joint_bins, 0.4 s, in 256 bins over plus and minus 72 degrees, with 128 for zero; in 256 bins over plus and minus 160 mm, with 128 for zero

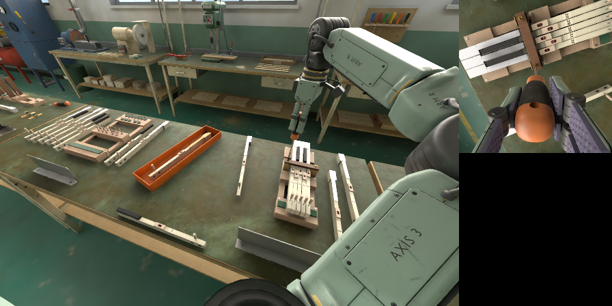R joints 45 119 -85 75 -62 102 142, 778 -23 242, 0 0 -100, -95 31 0, 31. Torso joints 602. Base. Camera 235 29 540, 71 26 -66, 34 -94 0

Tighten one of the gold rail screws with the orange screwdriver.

128 129 128 127 129 129 130 45 128 128 128 128
